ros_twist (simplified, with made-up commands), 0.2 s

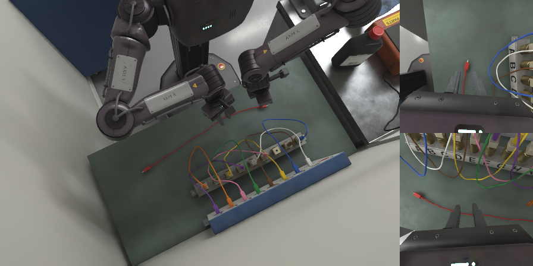R 373 -79 109, 40 14 -91, 31 -95 -1, 26. L 363 90 119, 9 31 -95, 98 -18 3, 26. Base. Camera 587 -283 1143, -19 9 -98, 44 90 0

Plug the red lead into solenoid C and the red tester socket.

right_twist: {linear: {x: 0.009, y: -0.145, z: 0.001}, angular: {x: -0.01, y: -0.03, z: -0.69}}
right_gripper: {position: 0.026}
left_twist: {linear: {x: -0.019, y: -0.080, z: -0.067}, angular: {x: 0.22, y: -0.01, z: -0.36}}
left_gripper: {position: 0.026}
cmd_vel: {linear: {x: 0.000, y: 0.000}, angular: {z: 0.00}}
